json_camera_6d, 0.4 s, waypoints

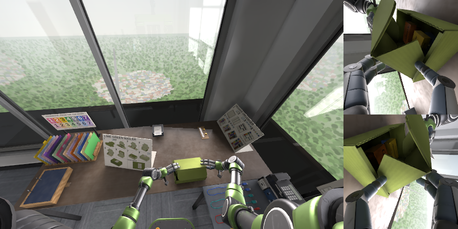R 249 395 900, -92 9 38, -33 -68 -65, 64, tips 0 -39 145, 12 42 146, -12 41 146. L 29 413 880, 84 -6 53, -33 73 60, 64, tips 0 40 145, 12 -42 147, -12 -41 146. Base. Camera 1031, 0 -73 -69
{"right": {"position": [0.249, 0.395, 0.900], "rotation": [-0.204, 0.728, -0.655, -0.335, -0.681, -0.652], "gripper": 0.064, "thumb": [0.000, -0.039, 0.145], "index": [0.012, 0.042, 0.146], "middle": [-0.012, 0.041, 0.146]}, "left": {"position": [0.029, 0.413, 0.880], "rotation": [0.426, 0.677, -0.600, -0.326, 0.734, 0.596], "gripper": 0.064, "thumb": [0.000, 0.040, 0.145], "index": [0.012, -0.042, 0.147], "middle": [-0.012, -0.041, 0.146]}, "base": [0.000, 0.000, 0.000]}

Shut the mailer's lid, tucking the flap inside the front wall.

{"right": {"position": [0.256, 0.397, 0.900], "rotation": [-0.205, 0.730, -0.652, -0.351, -0.677, -0.647], "gripper": 0.058, "thumb": [0.000, -0.034, 0.145], "index": [0.012, 0.041, 0.147], "middle": [-0.012, 0.032, 0.146]}, "left": {"position": [0.029, 0.416, 0.882], "rotation": [0.424, 0.679, -0.600, -0.328, 0.732, 0.597], "gripper": 0.067, "thumb": [0.000, 0.044, 0.145], "index": [0.012, -0.038, 0.147], "middle": [-0.012, -0.041, 0.147]}, "base": [0.000, 0.000, 0.000]}
